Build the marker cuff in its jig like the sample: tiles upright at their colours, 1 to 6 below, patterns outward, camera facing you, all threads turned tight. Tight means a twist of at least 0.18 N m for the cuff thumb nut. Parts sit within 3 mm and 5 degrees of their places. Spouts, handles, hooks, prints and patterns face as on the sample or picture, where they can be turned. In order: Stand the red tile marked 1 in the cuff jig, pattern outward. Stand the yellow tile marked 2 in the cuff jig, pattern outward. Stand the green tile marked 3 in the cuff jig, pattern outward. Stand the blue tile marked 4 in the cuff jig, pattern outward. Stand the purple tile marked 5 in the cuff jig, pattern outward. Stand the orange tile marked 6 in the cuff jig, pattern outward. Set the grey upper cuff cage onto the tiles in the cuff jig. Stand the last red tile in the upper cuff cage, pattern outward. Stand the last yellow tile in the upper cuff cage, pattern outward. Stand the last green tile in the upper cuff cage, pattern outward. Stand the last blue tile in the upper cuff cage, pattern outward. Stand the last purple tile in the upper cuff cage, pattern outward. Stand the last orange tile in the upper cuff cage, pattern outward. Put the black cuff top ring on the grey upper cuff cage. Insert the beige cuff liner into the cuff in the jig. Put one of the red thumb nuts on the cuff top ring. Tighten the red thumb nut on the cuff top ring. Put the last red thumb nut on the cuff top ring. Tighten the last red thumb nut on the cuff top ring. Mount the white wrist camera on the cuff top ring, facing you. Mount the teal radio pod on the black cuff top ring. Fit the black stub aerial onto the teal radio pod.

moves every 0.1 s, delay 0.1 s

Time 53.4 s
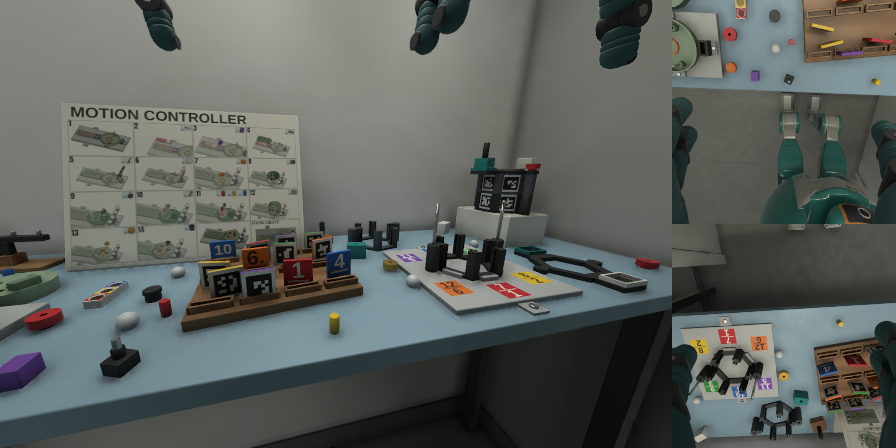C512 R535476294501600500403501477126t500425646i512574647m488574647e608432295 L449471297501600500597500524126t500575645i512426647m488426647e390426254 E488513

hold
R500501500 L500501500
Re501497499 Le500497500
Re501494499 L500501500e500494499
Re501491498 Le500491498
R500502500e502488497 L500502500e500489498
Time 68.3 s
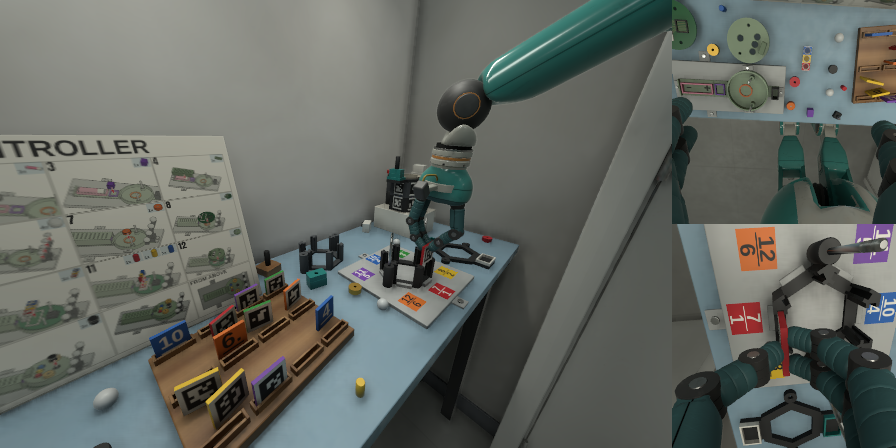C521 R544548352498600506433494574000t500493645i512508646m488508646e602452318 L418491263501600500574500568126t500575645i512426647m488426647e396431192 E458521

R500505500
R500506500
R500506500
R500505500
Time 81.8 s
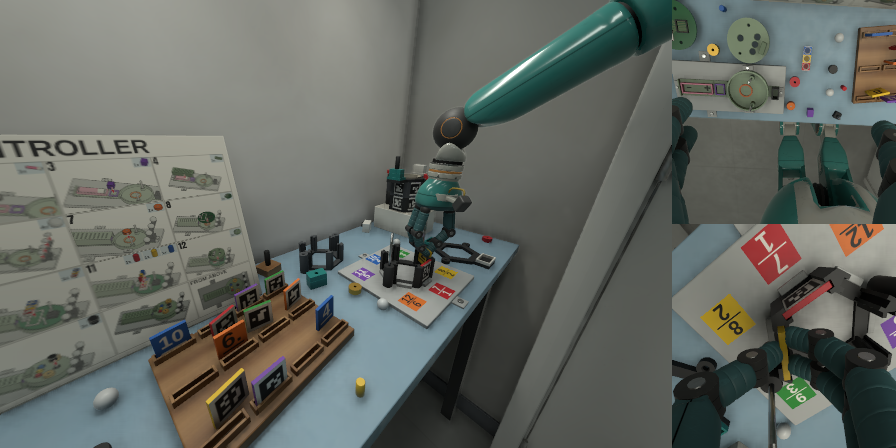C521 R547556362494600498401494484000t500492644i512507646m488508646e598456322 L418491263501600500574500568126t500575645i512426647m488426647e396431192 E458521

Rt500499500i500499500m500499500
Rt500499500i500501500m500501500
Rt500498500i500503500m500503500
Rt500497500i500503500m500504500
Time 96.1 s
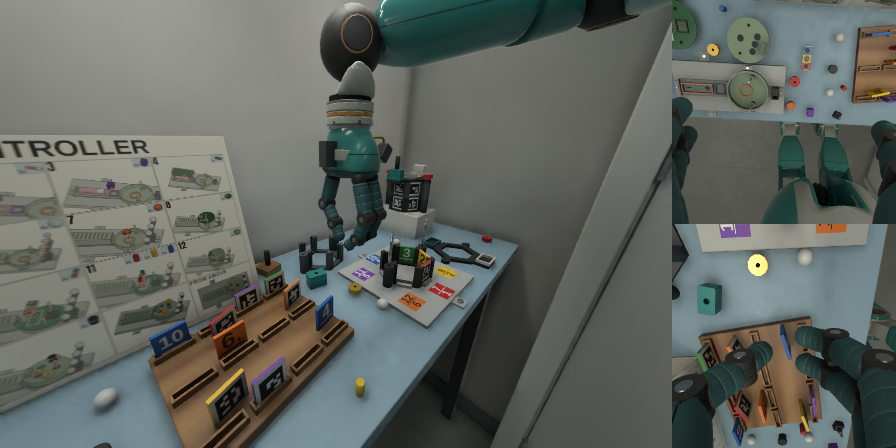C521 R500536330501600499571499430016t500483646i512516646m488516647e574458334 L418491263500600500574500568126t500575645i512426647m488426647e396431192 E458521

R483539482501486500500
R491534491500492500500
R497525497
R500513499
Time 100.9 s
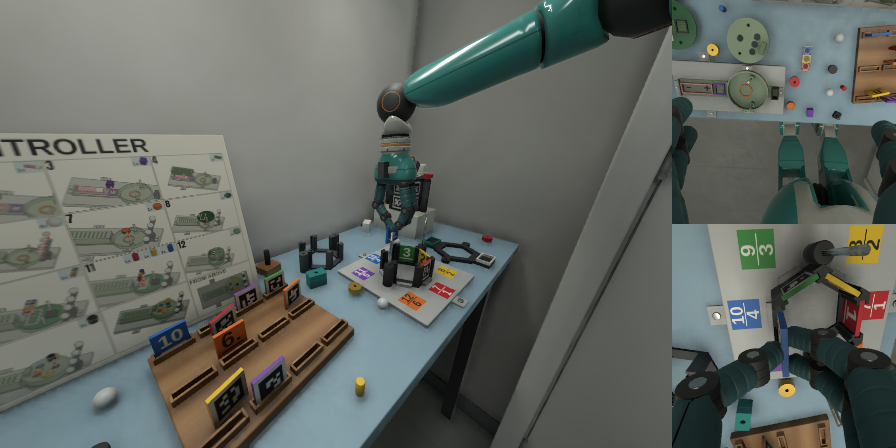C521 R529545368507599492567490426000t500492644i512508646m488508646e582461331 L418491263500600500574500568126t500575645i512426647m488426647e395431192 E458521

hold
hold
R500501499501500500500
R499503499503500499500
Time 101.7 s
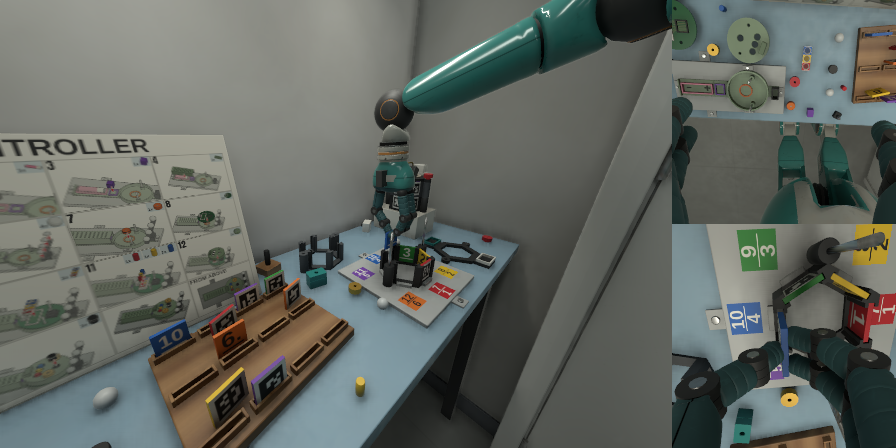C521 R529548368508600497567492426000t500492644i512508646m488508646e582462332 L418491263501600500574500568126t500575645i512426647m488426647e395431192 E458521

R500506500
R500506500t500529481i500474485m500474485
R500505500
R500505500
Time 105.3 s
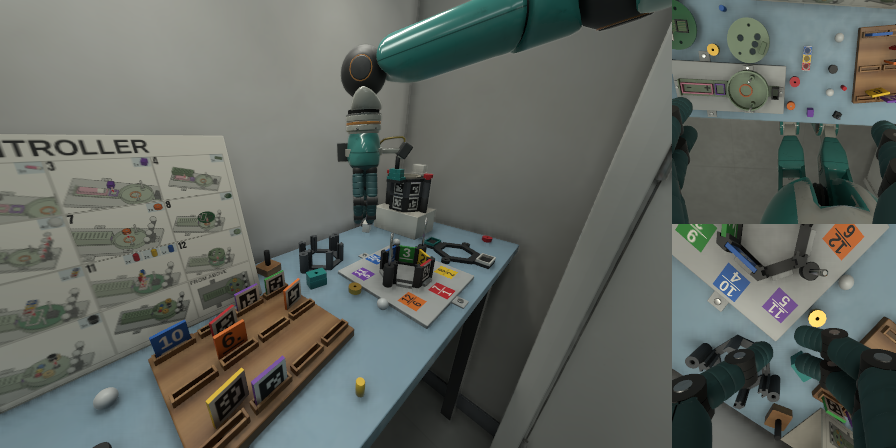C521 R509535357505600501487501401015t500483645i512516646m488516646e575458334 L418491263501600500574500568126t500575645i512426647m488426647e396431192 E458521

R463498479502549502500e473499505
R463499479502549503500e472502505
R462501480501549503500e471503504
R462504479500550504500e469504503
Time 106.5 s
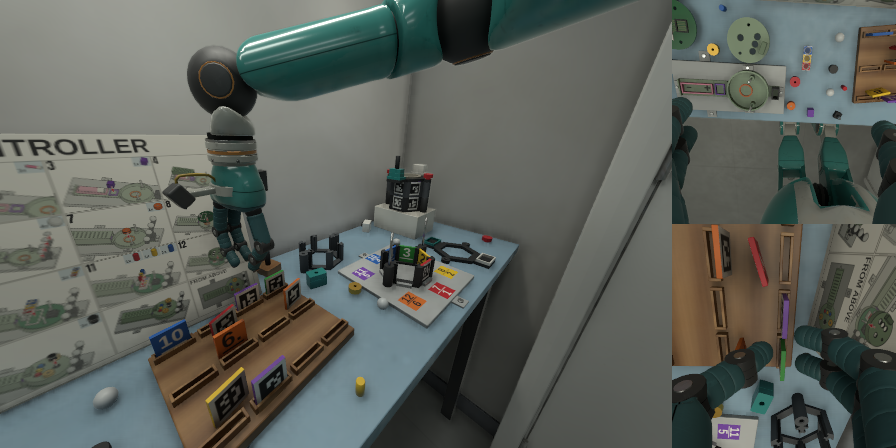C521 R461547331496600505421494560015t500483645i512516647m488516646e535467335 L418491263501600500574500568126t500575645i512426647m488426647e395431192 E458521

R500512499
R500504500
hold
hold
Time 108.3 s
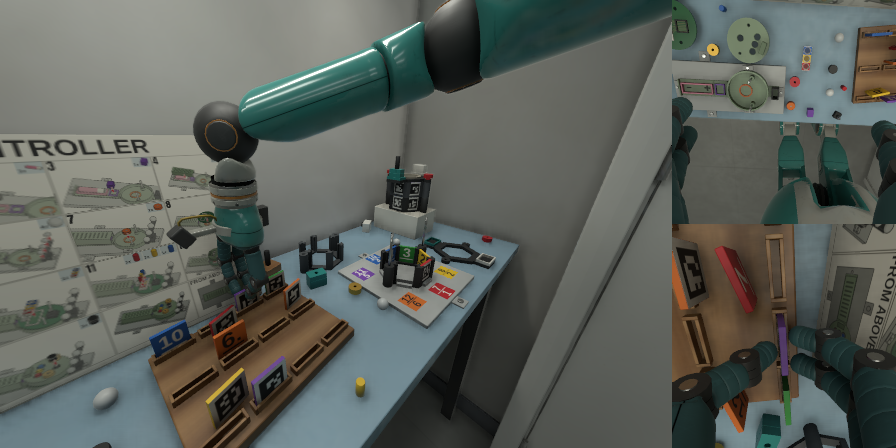C521 R461558331495600506424493565007t500487645i512511647m488511646e534474335 L418491263501600500574500568126t500575645i512426647m488426647e396431192 E458521

Rt500504500i500495500m500495500
Rt500499500i500495500m500495500
Rt500511495i500491496m500491496
Rt500523487i500483491m500483491
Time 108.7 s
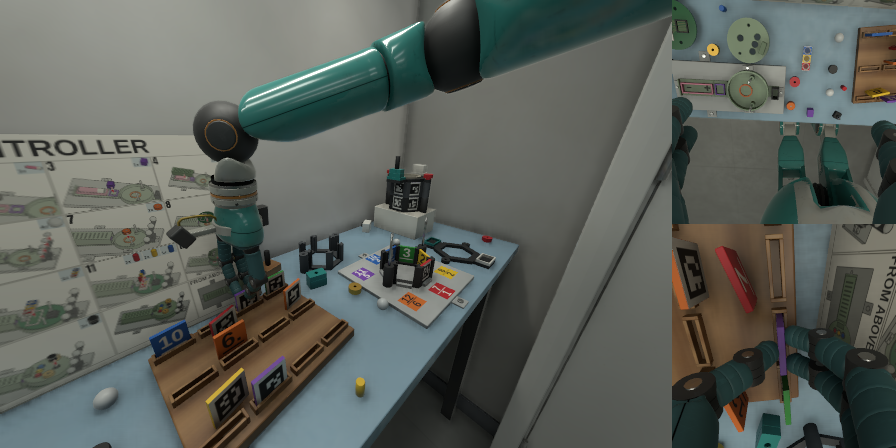C521 R461558331495600506424493565002t500488646i512507647m488507647e534474335 L418491263501600500574500568126t500575645i512426647m488426647e396431192 E458521

Rt500533479i500477486m500477486
Ri500477486
Ri500476486m500477486
Rm500476486
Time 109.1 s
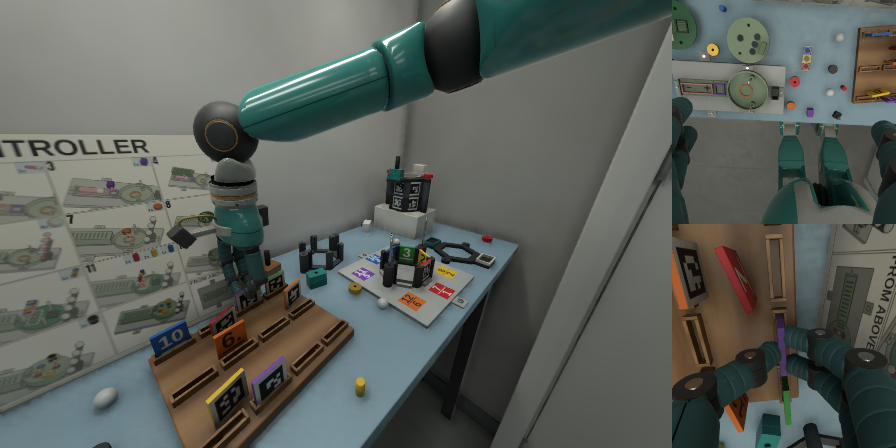C521 R461558331495600506424493565000t500491644i512506646m488506646e534474335 L418491263501600500574500568126t500575645i512426647m488426647e396431192 E458521

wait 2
R500490500
R501479500
R501466500
R502458500499501499500e506475501
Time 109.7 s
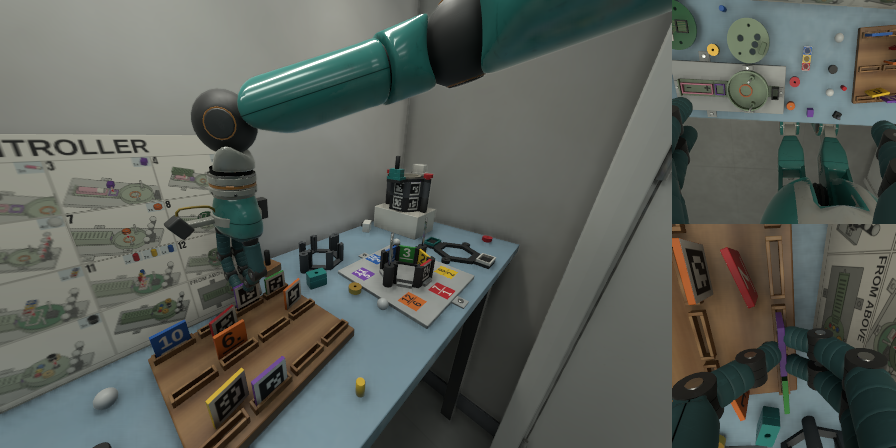C521 R461554331495600506425492565000t500491644i512506646m488506646e535472335 L418491263501600500574500568126t500575645i512426647m488426647e396431192 E458521

R503452501499503499500e507472500
R505451502500505500500e509474500
R508451503500507500500e511475499
R510452504499509499500e512476498
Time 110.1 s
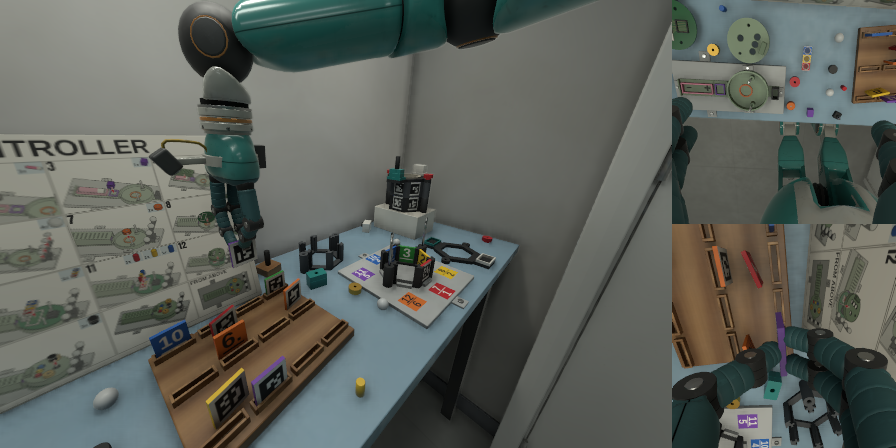C521 R462533332495600505428493569000t500491644i512506646m488506646e538461335 L418491263501600500574500568126t500575645i512426647m488426647e396431192 E458521

R513451506499513499500e514476498
R517455507499517499500e517478498
R522458509499522499500e521480497
R527459511499527499500e524480496
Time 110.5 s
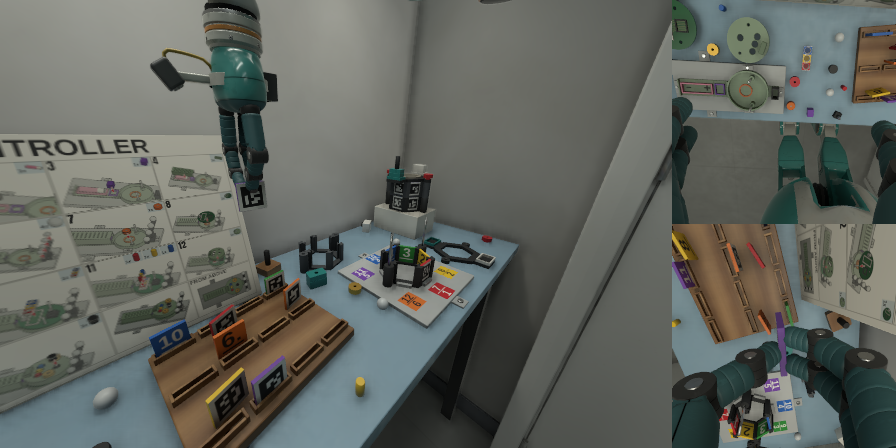C521 R468512334497600505443494582000t500491644i512506646m488506646e544450335 L418492263501600500574500568126t500575645i512426647m488426647e395431192 E458521

R534467514499532499500e528483496
R538476516499537499500e531488496
R541483518499542499500e534492495
R544491519499544498500e535495494
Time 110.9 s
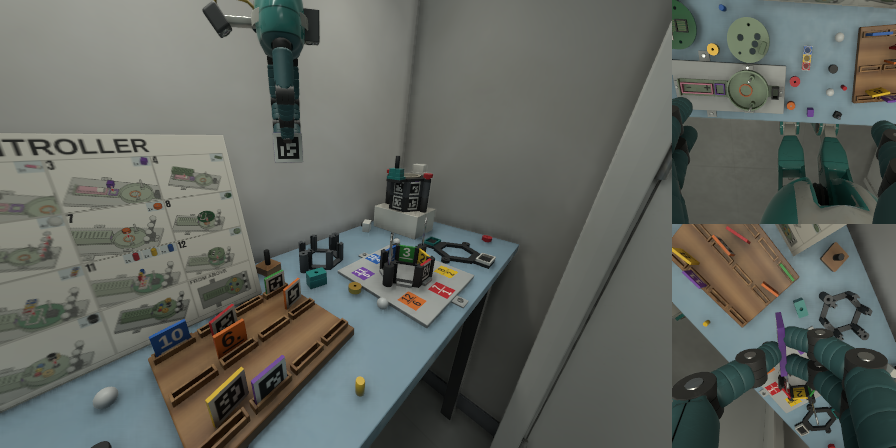C521 R482497340500600505488495599000t500491644i512506646m488506646e557443333 L418491263501600500574500568126t500575645i512426647m488426647e395431192 E458521

R546500519500545498500e535498493
R545507519500545498500
R542514518501543499500
R540525517501541498500
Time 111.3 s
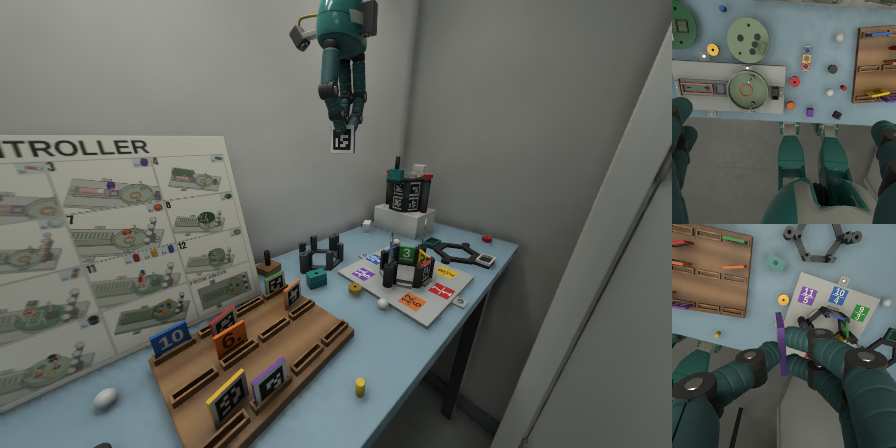C521 R502496348504600503553495585000t500491644i512506646m488506646e573442330 L418491263500600500574499568126t500575645i512426647m488426647e396431192 E458521

R534531515502535498500
R528537513502529499500
R523542510501524499500
R518545508501519499500
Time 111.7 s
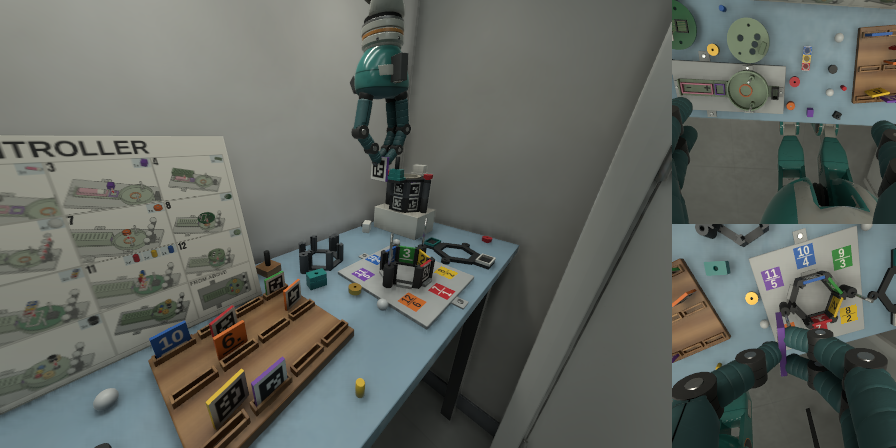C521 R518510355508600503589492545000t500491644i512506646m488506646e584446327 L418492263501600500574500568126t500575645i512426647m488426647e396431192 E458521

R512548506501513499500
R508549504501509500500e497510504
R505547502501506500500
R503543501501503500500
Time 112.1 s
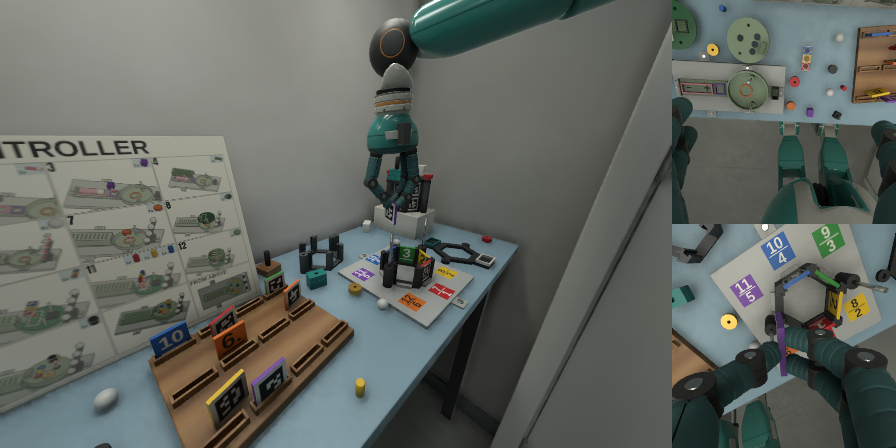C521 R525531358510599502597490523000t500491644i512506646m488506646e585451328 L418492263501600500574500568126t500575645i512426647m488426647e396431192 E458521

R501534500
R500522501
R500511500
hold
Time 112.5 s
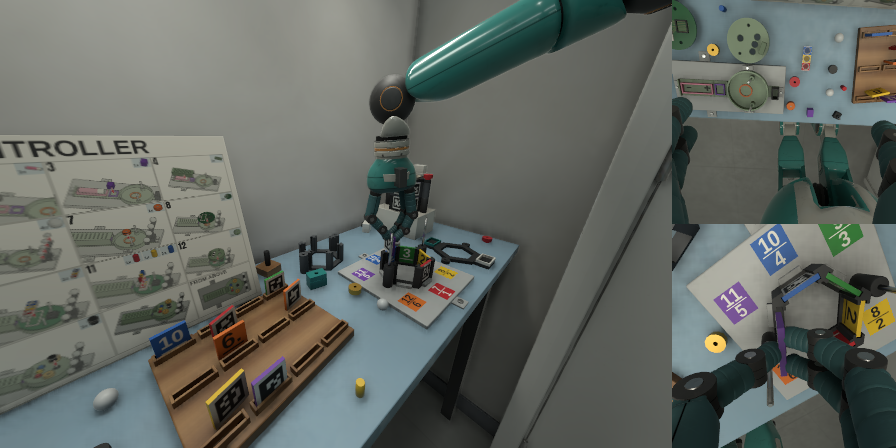C521 R526546358510599503597489521000t500491644i512506646m488506646e582456331 L418491263500600500574500568126t500575645i512426647m488426647e396431192 E458521

hold
R500500500
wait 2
R500501500
R501503501499501501500
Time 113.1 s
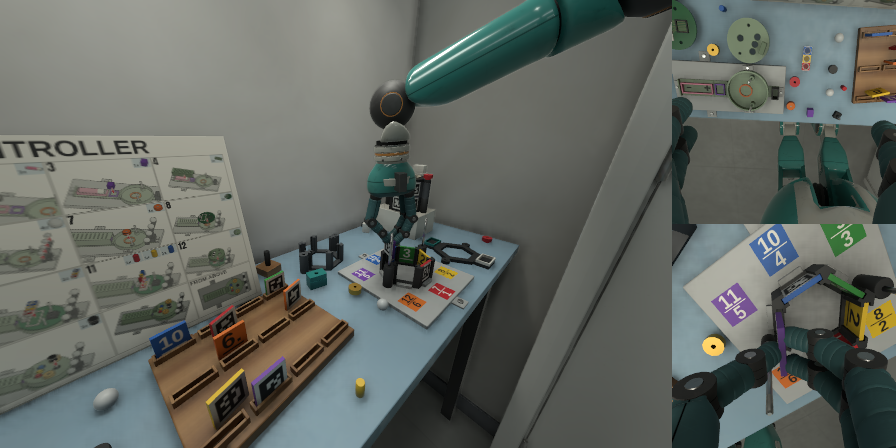C521 R526547358510599503597490521000t500491644i512506646m488506646e582456331 L418491263501600500574500568126t500575645i512426647m488426647e396431192 E458521

R501504501
R501505501
R501505500
R500505500
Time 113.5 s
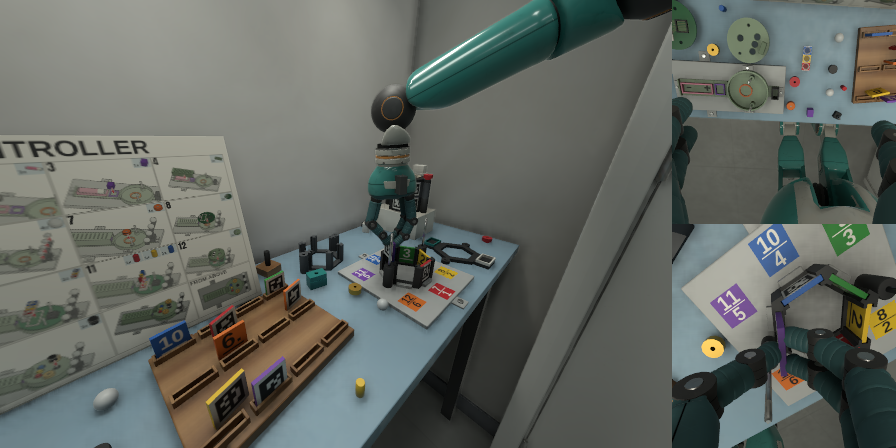C521 R526549358509600502598491520000t500491644i512506646m488506646e582457331 L418491263501600500574500568126t500575645i512426647m488426647e396431192 E458521

R500505500
R500505500
R500505500
R500505500
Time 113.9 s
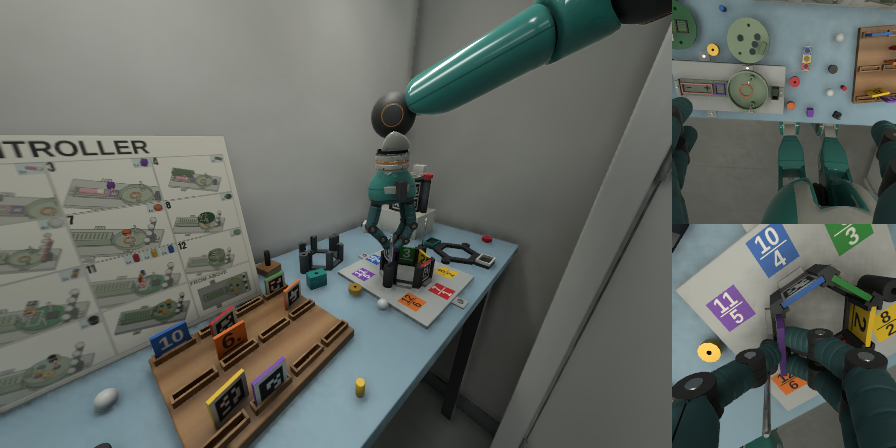C521 R526551358509600502597491520000t500491644i512506646m488506646e582458331 L418491263501600500574500568126t500575645i512426647m488426647e396431192 E458521

R500505500
R500505500
R500505500
R500505500
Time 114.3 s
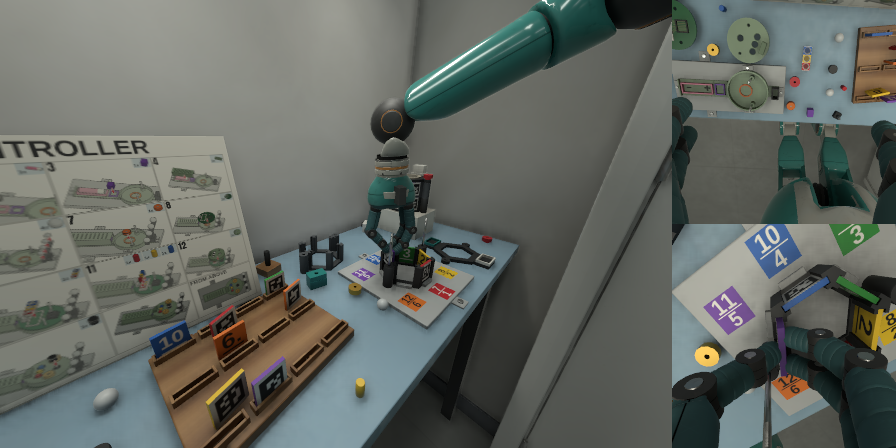C521 R526553358509600502597490520000t500491644i512506646m488506646e581459331 L418491263501600500574500568126t500575645i512426647m488426647e396431192 E458521

R500505500
R500505500
R500504500
hold
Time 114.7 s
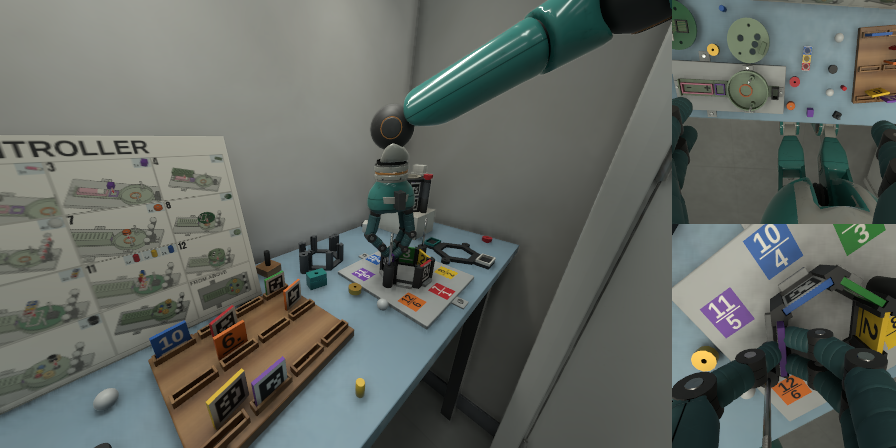C521 R526555358509600502597491520000t500491644i512506646m488506646e581460332 L418491263501600500574500568126t500575645i512426647m488426647e396431192 E458521

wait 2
Rt500516492i500487494m500487494
Rt500499500i500499500m500499500
Rt500499500i500501500m500501500
Rt500498500i500503500m500503500
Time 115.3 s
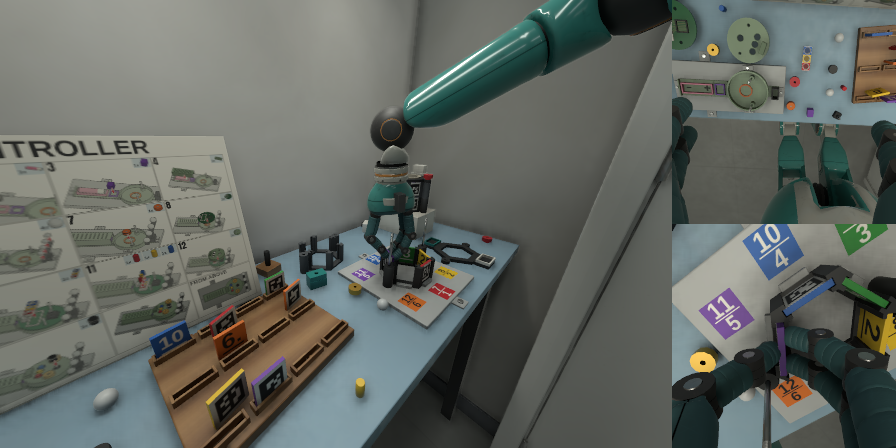C521 R526556358509600502597490520001t500489645i512507647m488507647e581460332 L418491263501600500574500568126t500575645i512426647m488426647e396431192 E458521

Rt500498499i500504499m500504499
Rt500495500i500508500m500507500
Rt500494500
Rt500497501
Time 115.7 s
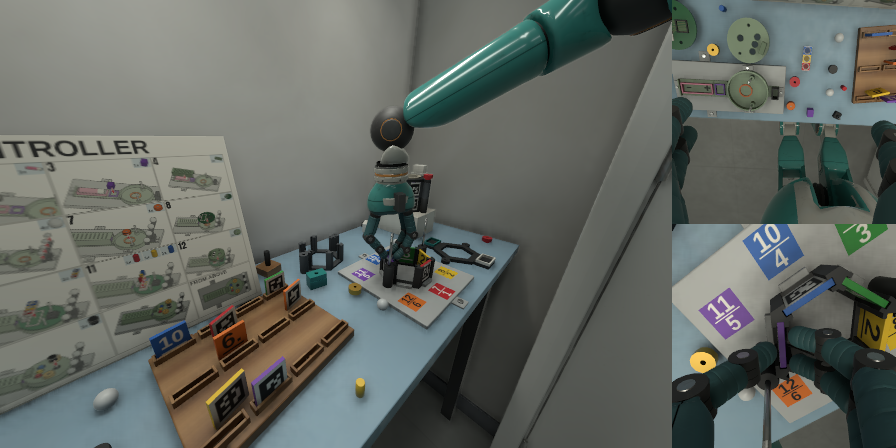C521 R526556358509600502597491520011t500485645i512513646m488513646e581460332 L418491263501600500574500568126t500575645i512426647m488426647e396431192 E458521

Ri500502500m500502500
hold
Rm500501500
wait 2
R500490500500499500500t500502499i500498499m500498499
R499479499500497500500t500507497i500494498m500494498
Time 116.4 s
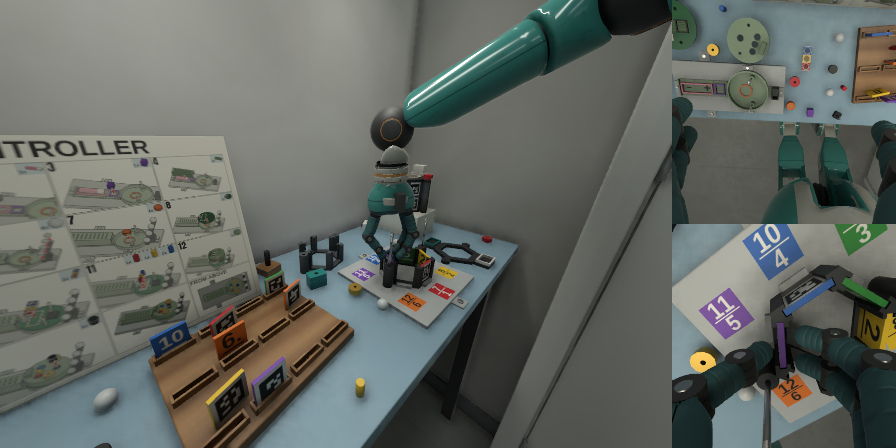C521 R526555358509600502597490520016t500483645i512516647m488516647e581460332 L418491263501600500574500568126t500575645i512426647m488426647e396431192 E458521

R495468496499487500500t500503499i500497499m500498499e504485496
R491461493498476500500t500508497i500494498m500495498
R486464489497464500500t500512495i500491497m500491497
R483472486497456500500t500496502i500503501m500503501
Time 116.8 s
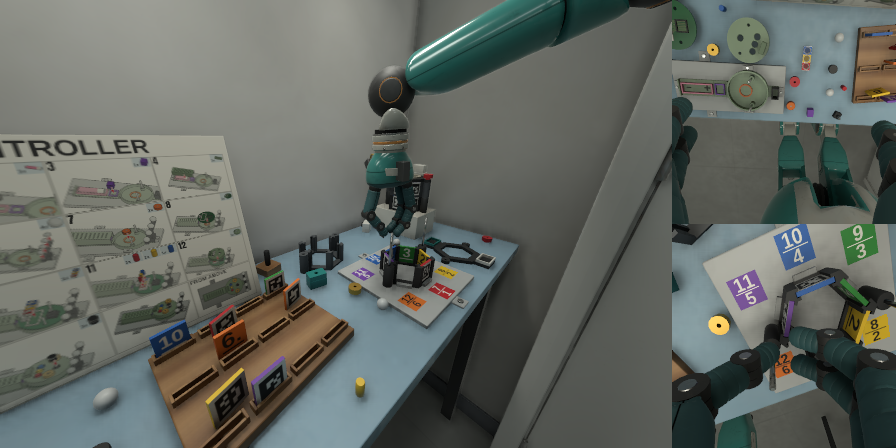C521 R523540356509600502589491546004t500490643i512511645m488511645e583454330 L418491263501600500574500568126t500575645i512426647m488426647e396431192 E458521

R481480485497452499500m500505503
R480484485497451499500e489495503
R480488485496451500500e488495503
R480491485496451500500i500501501m500501500
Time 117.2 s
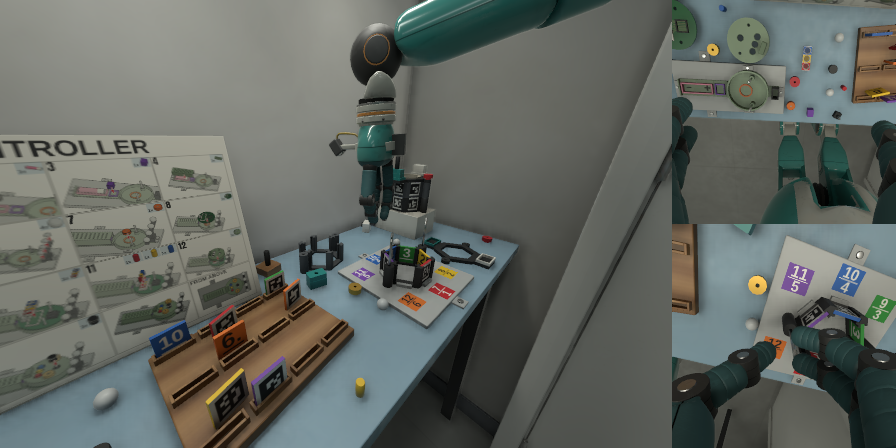C521 R514532349508600503535495593012t500485645i512514646m488514647e580452331 L418491263500600500574500568126t500575645i512426647m488426647e396431192 E458521

R481494485497451500500
R481495485497451500500
R481495486497451500500
R480496485497450500500e484499504
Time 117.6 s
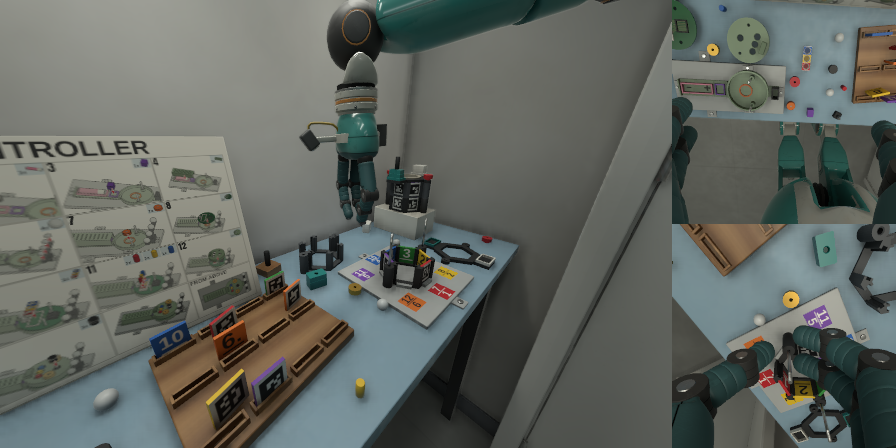C521 R506529343507600502462501592013t500484645i512515647m488514647e575452332 L418492263501600500574500568126t500575645i512426647m488426647e396431192 E458521

R480498485497450500500e483499504
R480499485498451500500e483501504
R481500485498451500500e483503504
R480499486497451501500e483502503
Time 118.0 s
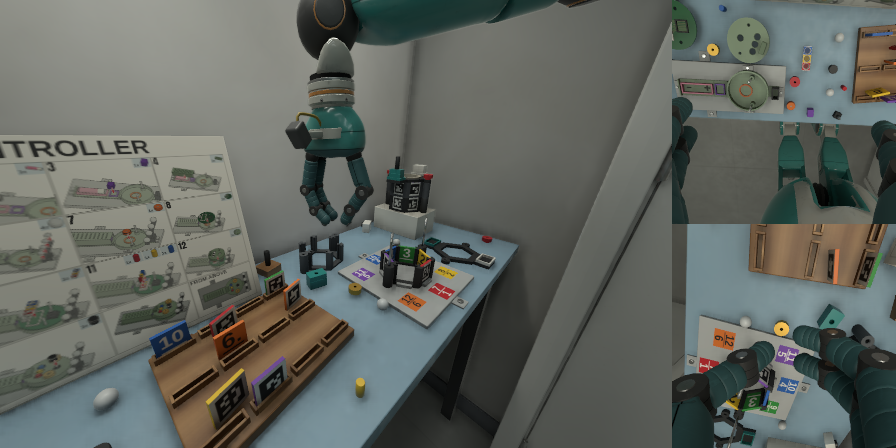C521 R497528336506600502409505541013t500484645i512515647m488514647e567452334 L418491263501600500574500568126t500575645i512426647m488426647e396431192 E458521

R480500486497451501500
R480500485498450501500
R481503485499450500500
R480503485499451500500
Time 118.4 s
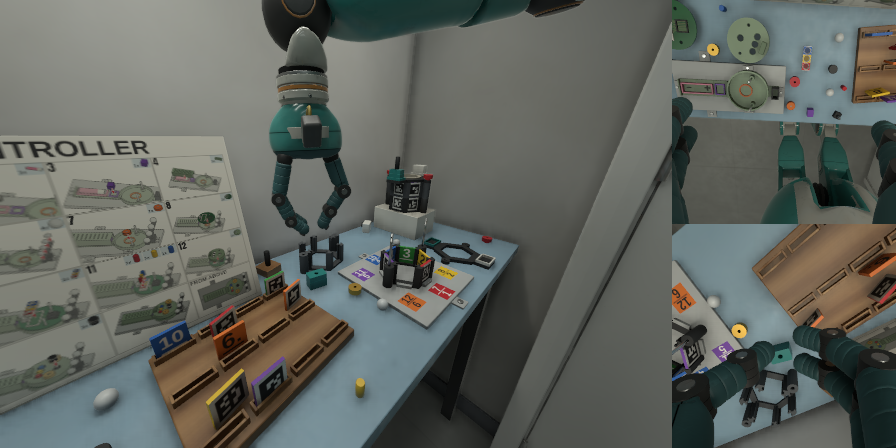C521 R488528329504600501406504466013t500484645i512515647m488514647e559454335 L418492263501600500574500568126t500575645i512426647m488426647e396431192 E458521

R480504485498451500500e479503501
R481504485498451501500e480502501
R481505485499451501500e480505501
R480508485499450501500e479508500
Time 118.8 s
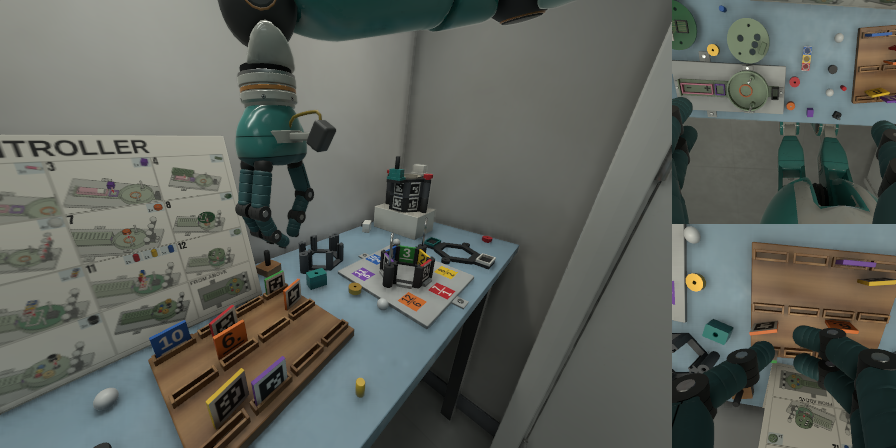C521 R479530323503600501454502411013t500484645i512515647m488514647e550456336 L418492263501600500574500568126t500575645i512426647m488426647e396431192 E458521

R480508486499450501500
R480512486499451501500
R481518485499452500500
R481522486500453501500e477513497
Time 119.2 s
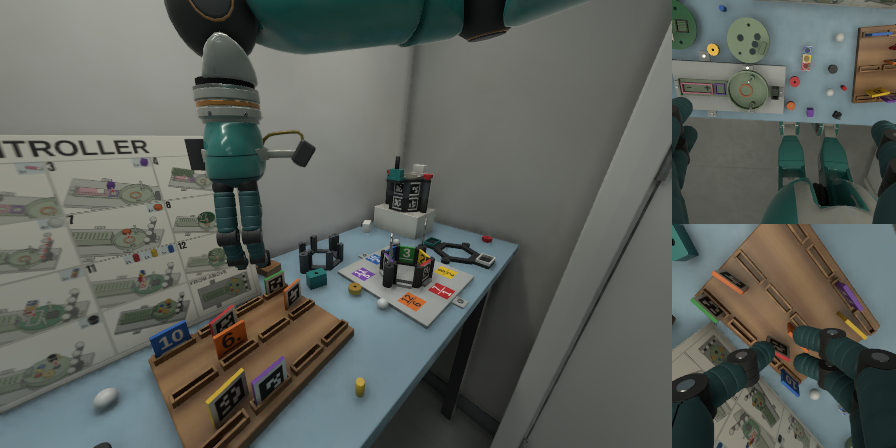C521 R470535316502600501528500404013t500484645i512515647m488514647e541460336 L418491263501600500574500568126t500575645i512426647m488426647e396431192 E458521

R483530488500459501500e480515497
R487535491500468501500
R494532495500482500500
R498522498500494501500
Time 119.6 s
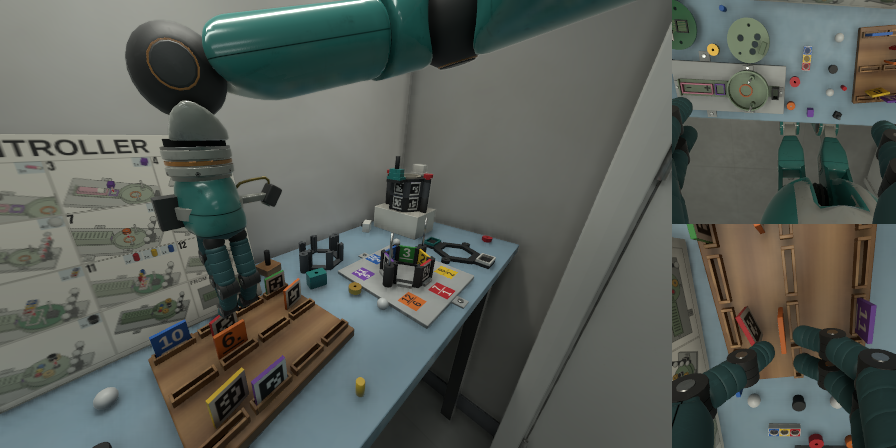C521 R463548311502600501574499433013t500484645i512515647m488514647e531468334 L418491263501600500574500568126t500575645i512426647m488426647e396431192 E458521

R500511500
R500504500
hold
R500500500
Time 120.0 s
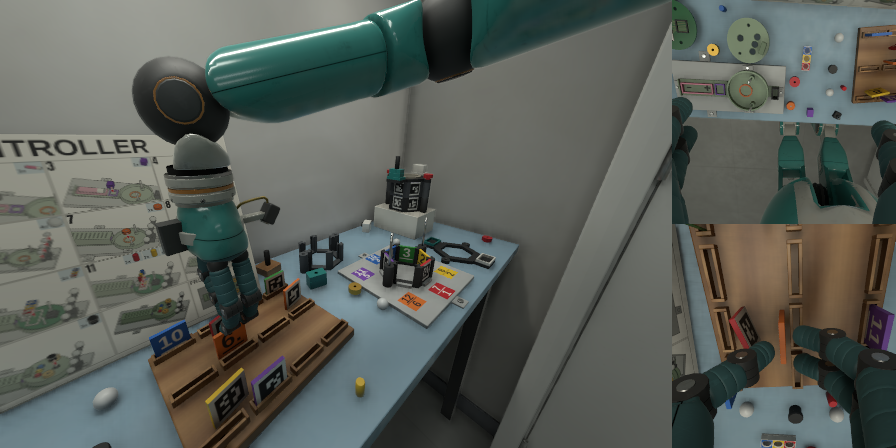C521 R463553311501600501576500435013t500484645i512515647m488514647e530471334 L418491263500600500574500568126t500575645i512426647m488426647e396431192 E458521

hold
hold
R500505501
R500511501499501500500
R500513500
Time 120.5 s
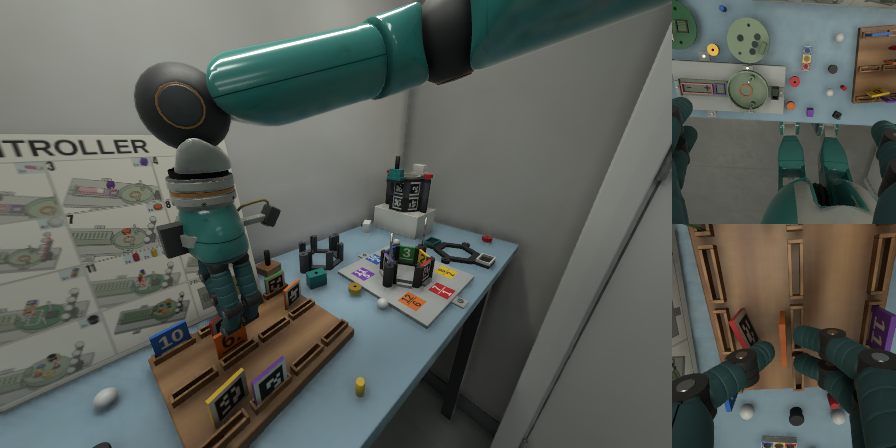C521 R463554311501600501576500435013t500484645i512515647m488514647e530472334 L418491263500600500574500568126t500575645i512426647m488426647e396431192 E458521

R499511500
R499507500
hold
hold
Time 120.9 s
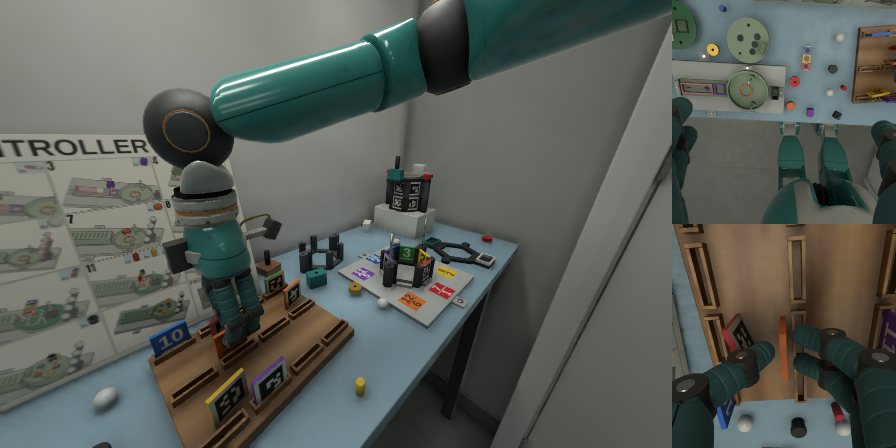C521 R463558311501600500575499434013t500484645i512515647m488514647e530475334 L418491263501600500574500568126t500575645i512426647m488426647e396431192 E458521

Rt500504500i500495500m500496500
Rt500505500m500495500
Ri500495500m500495500
Rt500505500i500494500m500495500
Rt500505500i500494500m500495500
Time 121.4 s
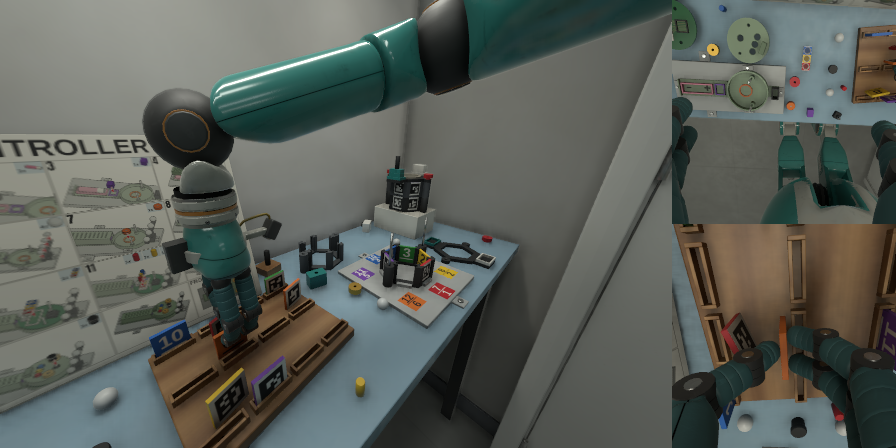C521 R463558311501600500575499434004t500489645i512510647m488510647e530475334 L418491263501600500574500568126t500575645i512426647m488426647e396431192 E458521

Rt500501500i500499500m500499500
Rt500512493i500490494m500490495
Rt500524485i500481489m500481490
Rt500532478i500474485m500475485
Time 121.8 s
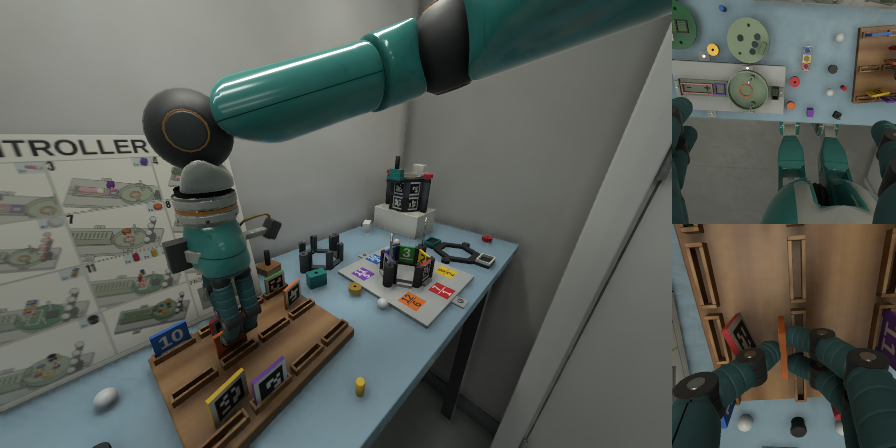C521 R463558311501600500575499434000t500491645i512508646m488508647e530475334 L418491263501600500574500568126t500575645i512426647m488426647e396431192 E458521

Rt500530480i500475486
hold
hold
R500490500
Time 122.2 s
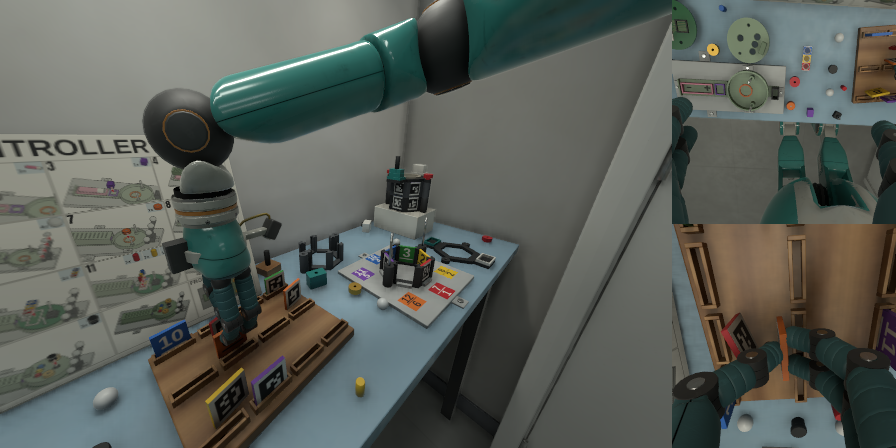C521 R463558311501600500575499434000t500492644i512507646m488508646e530475334 L418491263501600500574500568126t500575645i512426647m488426647e396431192 E458521

R501478500
R501465501501502500500
R503457501500504500500e507473501
R505451502500508500500
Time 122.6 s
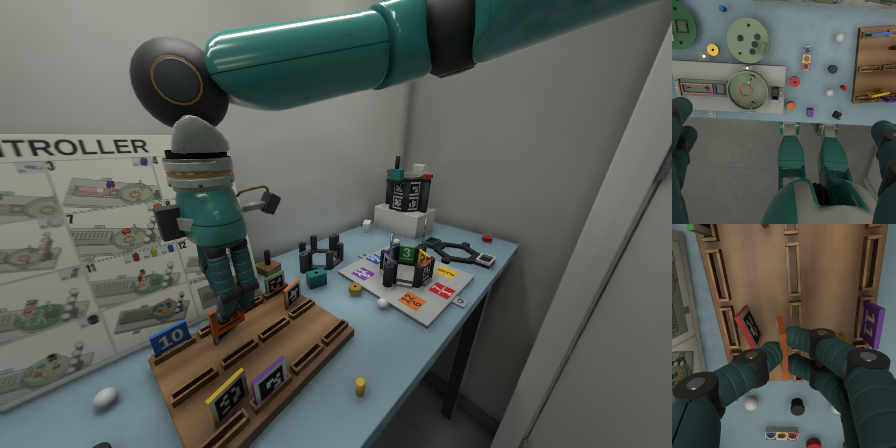C521 R463547312500600501574500433000t500492644i512507646m488508646e531470334 L418491263501600500574500568126t500575645i512426647m488426647e396431192 E458521

R508450504500512500500
R511452506500518499500
R514452508500525499500
R519455510501534499500e522472499
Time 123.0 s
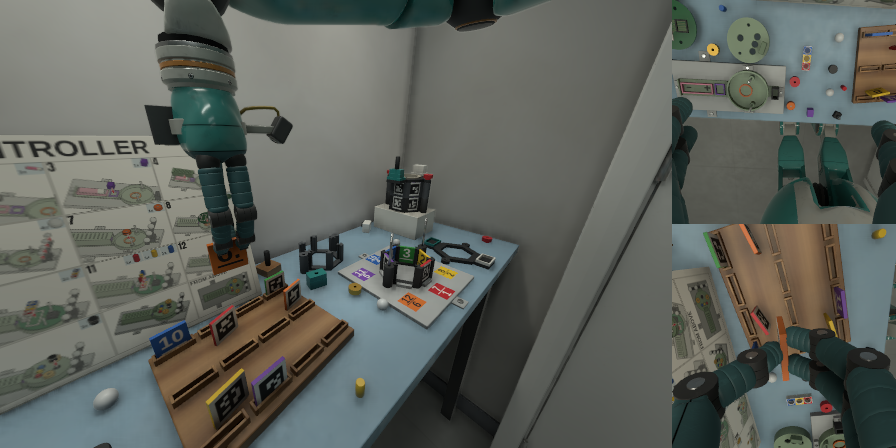C521 R467525314501600501556500417000t500492644i512507646m488508646e537458335 L418492263501600500574500568126t500575645i512426647m488426647e396431192 E458521

R523459513501541499500e526473498
R526466514501546500500e529479497
R527472515501549500500e531484497
R527480516501549500500e529487496
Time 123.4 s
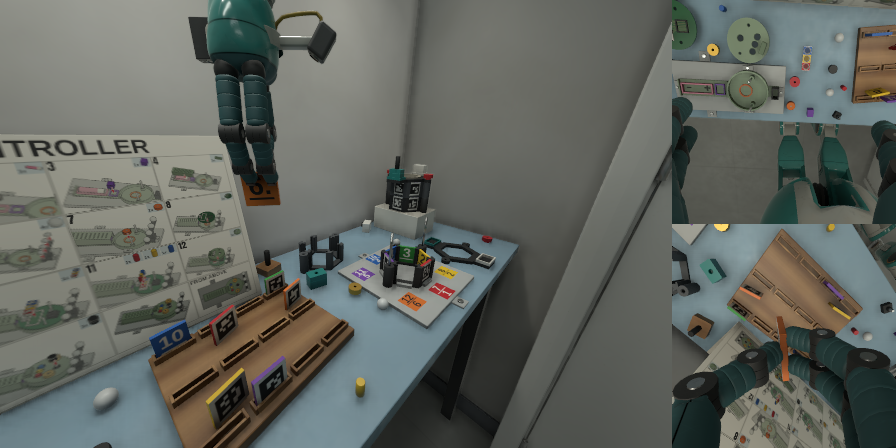C521 R478507320501600503495503400000t500492644i512507646m488508646e549447334 L418491263500600500574499568126t500575645i512426647m488426647e396431192 E458521

R527487516501549500500e528490496
R527489515501550500500e528492495
R527494515501550500500e527495495
R527496516502550501500e528496494
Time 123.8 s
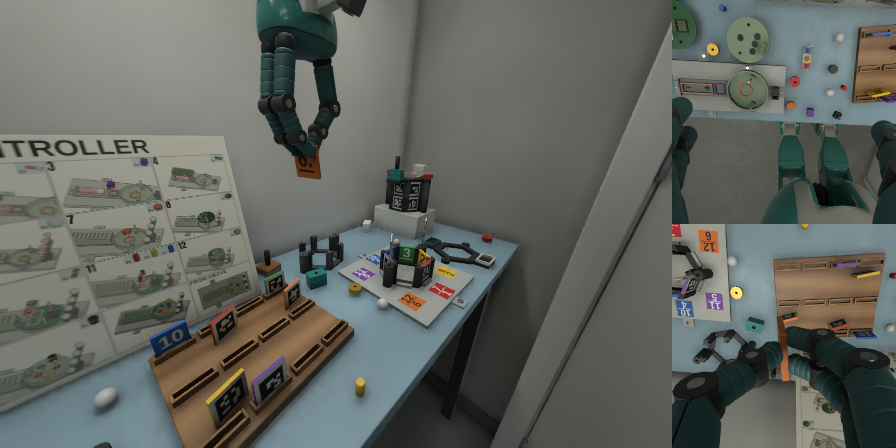C521 R490501326502600503428504431000t500492644i512507646m488508646e561442332 L418491263501600500574500568126t500575645i512426647m488426647e396431192 E458521

R527499516501550501500e526498494
R527500516502550501500
R527501515502550501500
R527504515502551502500
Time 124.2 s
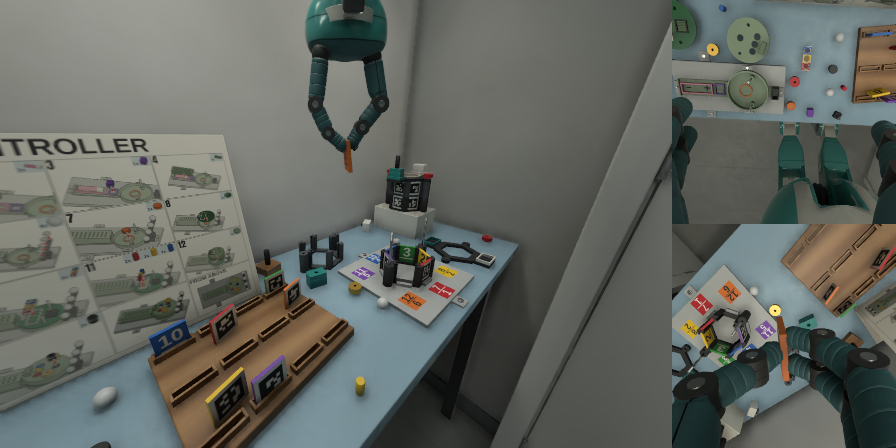C521 R502501334503600505400503501000t500492644i512507646m488508646e574441329 L418491263501600500574500568126t500575645i512426647m488426647e395431192 E458521

R527507516502550502500
R527510516502550502500
R526513516502550502500
R526518515502550502500e520503490
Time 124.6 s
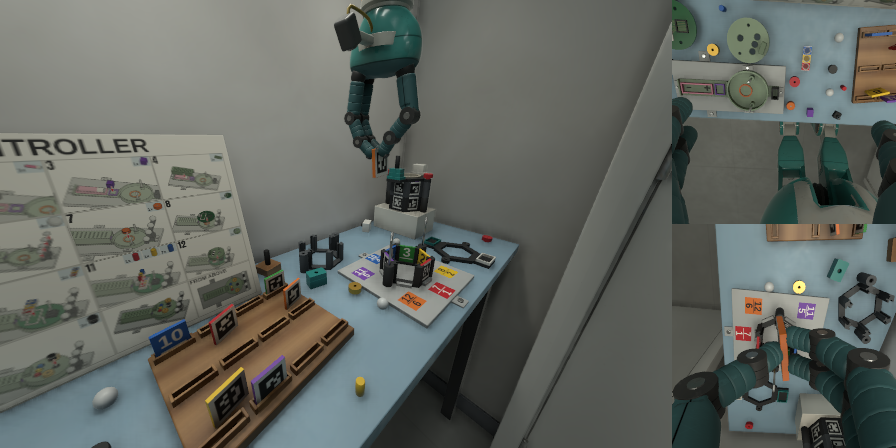C521 R514504341504600506429499570000t500492644i512507646m488508646e585442326 L418491263501600500574499568126t500575645i512426647m488426647e395431192 E458521

R527523515503549502500e519502490
R525532515503547502500
R523540514502543503500
R518545511502535503500
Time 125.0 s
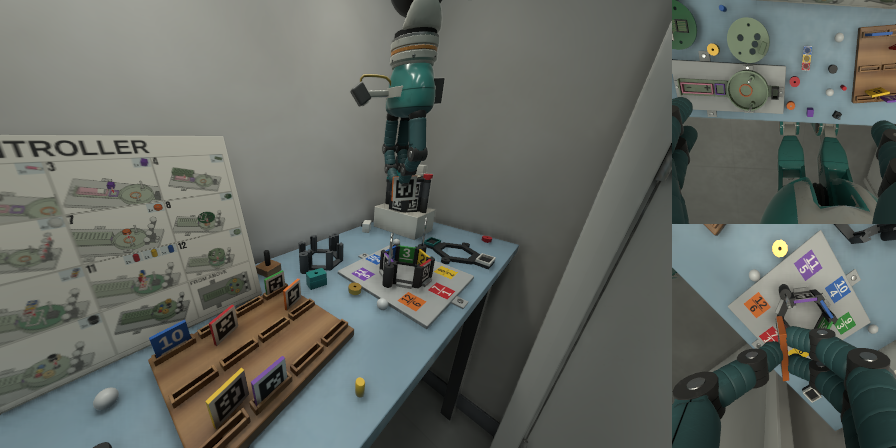C521 R526517347505600507494493600000t500492644i512507646m488508646e593445322 L418491263501600500574500568126t500575645i512426647m488426647e396431192 E458521

R513547508501526502500
R508548505501516501500
R504545503501509501500
R502535501
